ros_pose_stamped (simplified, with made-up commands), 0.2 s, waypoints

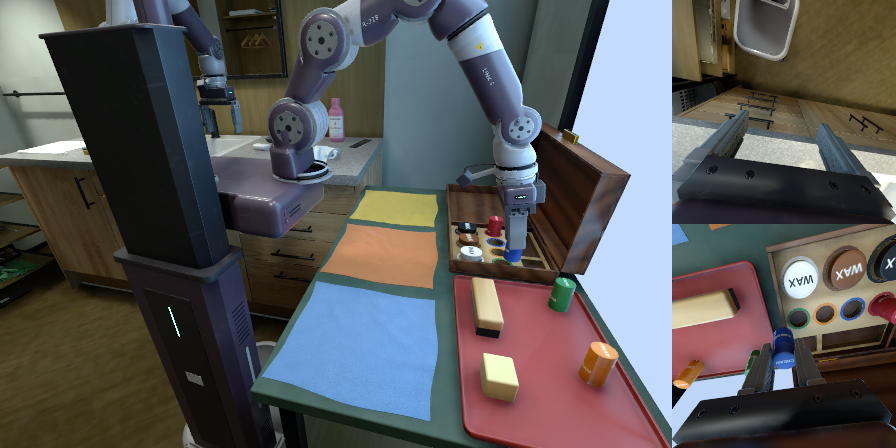R 105 -630 102, 1 -18 -98, 100 9 -1, 30. L 306 214 256, -1 1 -100, -10 100 1, 94. Base. Camera -540 -509 431, 82 34 -45, 36 -93 -4
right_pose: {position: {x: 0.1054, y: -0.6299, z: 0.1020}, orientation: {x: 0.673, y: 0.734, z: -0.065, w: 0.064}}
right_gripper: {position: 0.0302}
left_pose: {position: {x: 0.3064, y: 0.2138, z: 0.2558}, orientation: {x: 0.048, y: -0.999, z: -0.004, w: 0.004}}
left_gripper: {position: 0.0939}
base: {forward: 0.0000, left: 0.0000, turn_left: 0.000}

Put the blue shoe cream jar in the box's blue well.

right_pose: {position: {x: 0.2015, y: -0.6164, z: 0.1001}, orientation: {x: 0.672, y: 0.735, z: -0.063, w: 0.069}}
right_gripper: {position: 0.0254}
left_pose: {position: {x: 0.3059, y: 0.2137, z: 0.2560}, orientation: {x: 0.055, y: -0.998, z: -0.002, w: 0.002}}
base: {forward: 0.0000, left: -0.0002, turn_left: 0.000}
